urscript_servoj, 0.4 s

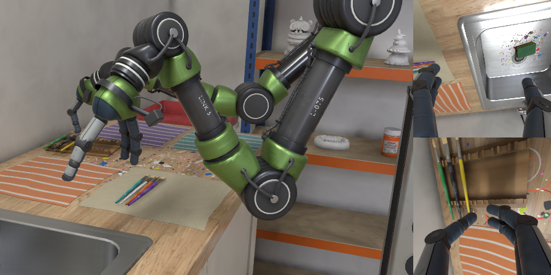R joints -25 39 72 156 58 20, 762 25 980, 31 -7 -95, -95 -10 -30, 16, tips 0 -17 146, 12 16 147, -12 16 146. L joints 29 16 134 -24 -108 -143, 458 460 1063, 25 0 -97, 22 97 6, 126, tips 0 75 145, 12 -74 147, -12 -74 147. Torso joints 607. Base. Camera 68 1146 1330, 28 -92 -27, -95 -30 5
servoj([-0.4347, 0.6836, 1.2623, 2.7259, 1.0169, 0.3506]) # right
rq_move(223) # right
set_thumb([0.000, -0.017, 0.146]) # right
set_index([0.012, 0.016, 0.147]) # right
set_middle([-0.012, 0.016, 0.146]) # right
servoj([0.5063, 0.2861, 2.3306, -0.4198, -1.8838, -2.4982]) # left
rq_move(0) # left
set_thumb([0.000, 0.075, 0.145]) # left
set_index([0.012, -0.074, 0.147]) # left
set_middle([-0.012, -0.074, 0.147]) # left
set_torso([0.607])
set_base([0.000, 0.000, 0.0000])

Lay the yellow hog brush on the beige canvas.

servoj([-0.3259, 0.7469, 1.1260, 2.8254, 0.8976, 0.2462]) # right
set_thumb([0.000, -0.016, 0.146]) # right
set_index([0.012, 0.015, 0.147]) # right
set_base([0.000, 0.000, -0.0002])
